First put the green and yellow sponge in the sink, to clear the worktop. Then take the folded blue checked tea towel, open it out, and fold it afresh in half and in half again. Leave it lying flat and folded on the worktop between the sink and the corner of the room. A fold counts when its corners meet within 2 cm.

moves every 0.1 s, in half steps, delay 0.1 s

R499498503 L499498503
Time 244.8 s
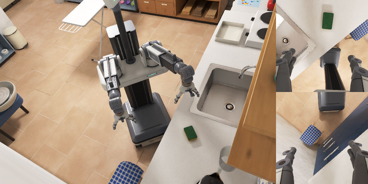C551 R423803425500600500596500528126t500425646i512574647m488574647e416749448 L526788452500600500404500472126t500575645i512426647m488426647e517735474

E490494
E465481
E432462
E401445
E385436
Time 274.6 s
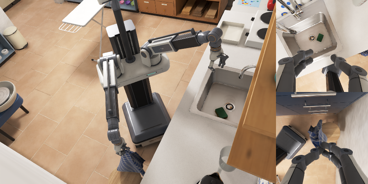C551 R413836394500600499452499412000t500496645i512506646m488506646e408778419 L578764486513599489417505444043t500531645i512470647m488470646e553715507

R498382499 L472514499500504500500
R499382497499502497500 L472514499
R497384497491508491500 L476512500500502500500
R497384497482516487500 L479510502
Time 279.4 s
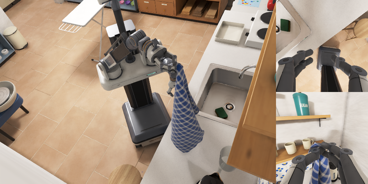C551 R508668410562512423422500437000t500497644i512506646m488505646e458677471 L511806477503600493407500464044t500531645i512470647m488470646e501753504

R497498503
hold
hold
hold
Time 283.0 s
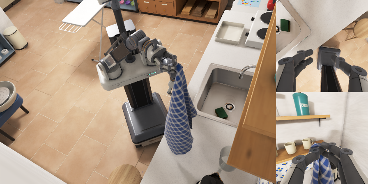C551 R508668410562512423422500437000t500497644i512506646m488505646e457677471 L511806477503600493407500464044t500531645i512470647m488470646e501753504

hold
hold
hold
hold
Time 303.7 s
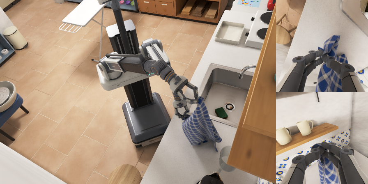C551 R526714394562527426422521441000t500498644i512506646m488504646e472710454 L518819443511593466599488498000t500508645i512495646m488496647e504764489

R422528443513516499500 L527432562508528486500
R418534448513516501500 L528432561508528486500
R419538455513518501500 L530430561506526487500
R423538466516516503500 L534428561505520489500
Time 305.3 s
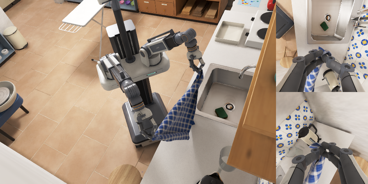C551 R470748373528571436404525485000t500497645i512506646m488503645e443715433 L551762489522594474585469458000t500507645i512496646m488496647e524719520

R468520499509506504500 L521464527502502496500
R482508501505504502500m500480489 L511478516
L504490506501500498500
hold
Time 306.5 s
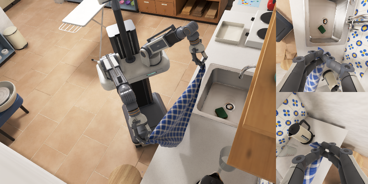C551 R462757370523577440403522491000t500497645i512506646m488503645e438721427 L553757492523594475584468456000t500507645i512496646m488496647e525716521

R497574468497498501500 L498554455500500504500
R519578478496496500500 L520550461503500503500
R537578486496496500500 L538546464503500503500
R541576487496496500500 L545546468504500502500
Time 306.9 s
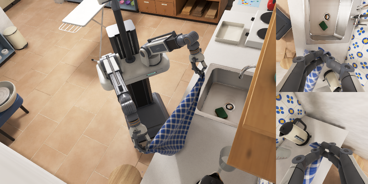C551 R462773363523576439403520488000t500497645i512506646m488503645e440736423 L554768482521595476584470455000t500507645i512496646m488496647e528725513

R542576488496494498500 L545546468505500502500
R541576487496494498500 L545546468505500502500
R540576489498494499500 L545544468503500503500
R536578492498494499500 L545544468503500503500
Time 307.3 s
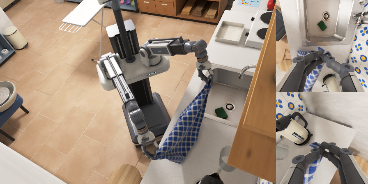C551 R470787361525574438403520485000t500497645i512506646m488503645e444747421 L562777476519596479585473455000t500507645i512496646m488496647e536730506

R531582499497494501500 L540540470504500502500
R525584502498494504500 L536536474504500502500
R519584506502492505500 L532530477504500502500
R516584509504492506500 L531528479504500502500
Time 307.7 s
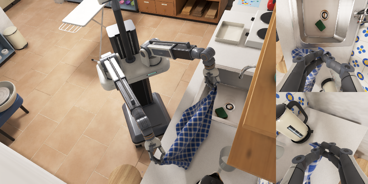C551 R477805360527574438404519481000t500497645i512506646m488504645e450762420 L571787470517597481586477454000t500507645i512496646m488496647e545736499

R512586512502492505500 L530528481504500502500
R510586513501492507500 L530528481503500503500
R510586513503492508500 L531526479503500503500
R510584511504492506500 L531526479503500503500
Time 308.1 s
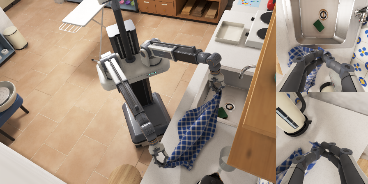C551 R480823361527576441404515475000t500497645i512506646m488504645e452777420 L578793465514598484586480453000t500507645i512496646m488496647e552741492

R510578511502492505500 L528524482504500502500
R508570512502492505500 L524522485
R507554510502494505500 L518516488502500501500
R504538506 L512512492
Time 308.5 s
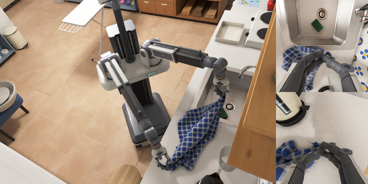C551 R483840364527578444405512470000t500497645i512506646m488504645e454790420 L584799461513598487586482453000t500507645i512496646m488496647e559745487

R503518503 L506504496
R499504502500498500500
hold
hold
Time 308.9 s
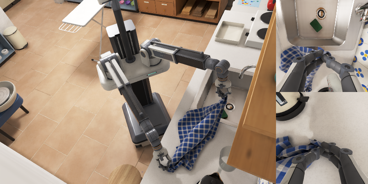C551 R483846364527579445406511469000t500497645i512506646m488504645e455794420 L586801459512598487587483453000t500507645i512496646m488496647e561746485

hold
hold
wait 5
R491476505500502500500 L489486506
R480452504502504501500 L480474511498500499500
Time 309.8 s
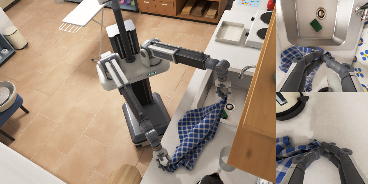C551 R483846364527579445406511469000t500497645i512506646m488504645e455794420 L586801459512598487587483453000t500507645i512496646m488496647e561746485

R469422506502504501500 L468458518496500498500
R462404507504506502500 L460448521495500498500
R457394507504506500500 L454442523495500498500
R456392506504508500500 L454444523495500498500
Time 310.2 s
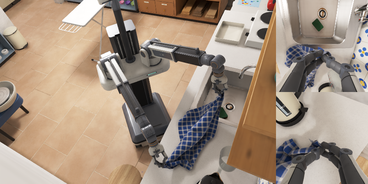C551 R476827365525580446404511473000t500497645i512506646m488504645e450778421 L578791463514598484586480453000t500507645i512496646m488496647e553739491

R456392506504508500500 L454444523497500497500
R457392507504506502500 L456442524497502497500
R457394507504506502500 L456442524495502498500
R457394507502506501500 L454444523495500498500
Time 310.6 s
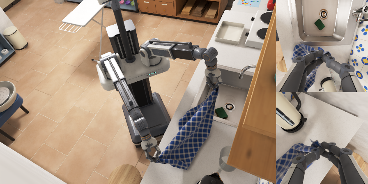C551 R467806366522582447403511478000t500497645i512506646m488504645e444759422 L570780468516597481585477453000t500507645i512496646m488496647e544730497

R458394505503508499500 L454444523495500498500
R457394507504508500500 L454446523495500498500
R452396509504508502500 L452448524495500498500
R446400513504506502500 L447452527496500498500
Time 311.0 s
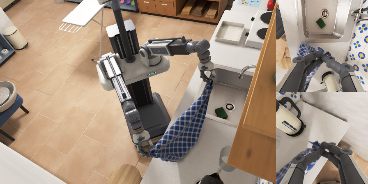C551 R460787367519583447402512483000t500497645i512506646m488503645e439745422 L562771471518596477585474455000t500507645i512496646m488496647e537724501

R436408520507506503500 L437458529496500498500
R426420524513504506500 L427462531494500499500
R414434530516502509500 L418470531493500501500
R406446535517502510500 L414476532495502502500
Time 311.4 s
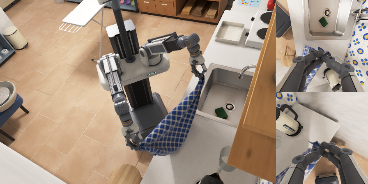C551 R443768372514587453401509487000t500497645i512506646m488503645e427724423 L546762477519595473585471456000t500507645i512496646m488496647e522718510

R404454538517502510500 L412484531495502502500
R403464540517502510500 L414494532495502502500
R407494542519502511500 L419520529499500506500
R414524540517500510500 L428544525505500509500
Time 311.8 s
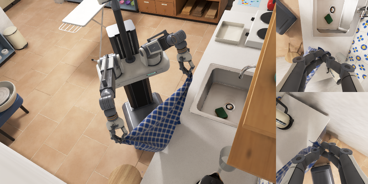C551 R426762379508592463401504489000t500497645i512506646m488503645e417716424 L530760483518594470585470456000t500507645i512496646m488496647e511718517

R437556533516500507500 L450564513509500509500
R460568526513500506500 L473572507514500508500
R477562518509500504500 L488562503512500508500
R484544512505500502500 L492544503508502506500
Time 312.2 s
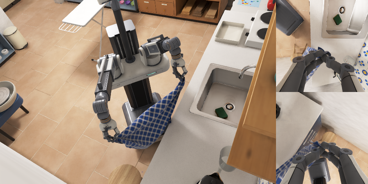C551 R414774385504596472401501489000t500497645i512506646m488503645e408723425 L521774485512597477586478454000t500507645i512496646m488496647e504728518

R490522509 L495522502
R496506505502502501500
hold
hold
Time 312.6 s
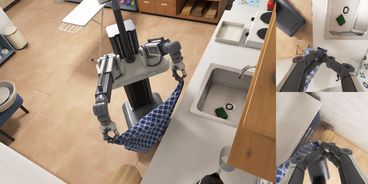C551 R412778386503597474401500490000t500497645i512506646m488503645e407728425 L520778485510597480586481453000t500507645i512496646m488496647e504733517

hold
hold
R501496503 L501498503
R504496502 L501500503
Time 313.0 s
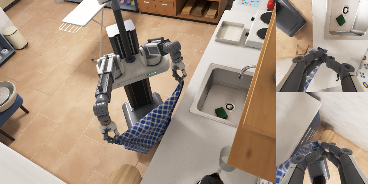C551 R412778386503597474401500490000t500497645i512506646m488503645e407728425 L520778485510597480586481453000t500507645i512496646m488496647e504733517

hold
L501498503
hold
hold
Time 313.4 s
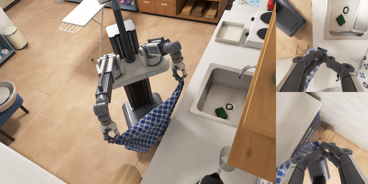C551 R413778386503597474401500490000t500497645i512506646m488503645e407728425 L521779485510597480586481453000t500507645i512496646m488496647e504733517

hold
R516502494496498498500 L513498495
R535508485495498498500 L531498485
R559514476492500494500 L552500473503498499500
